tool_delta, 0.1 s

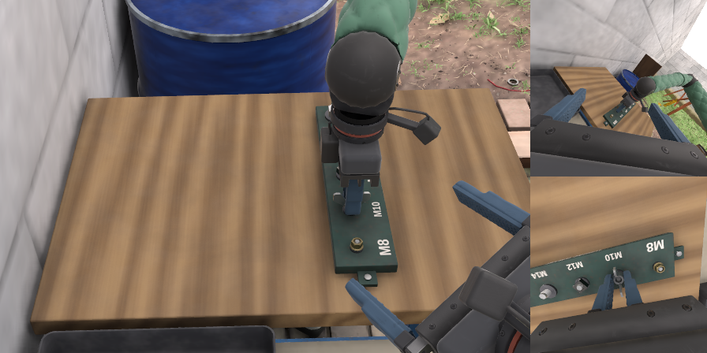R 107 686 704, 0 100 0, 0 0 -100, 19. L 116 440 396, -48 23 85, 75 -40 53, 110. Camera 1575, -1 68 74, 100 1 0

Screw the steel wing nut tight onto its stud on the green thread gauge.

R500501500500499520539 L500500500500500500500
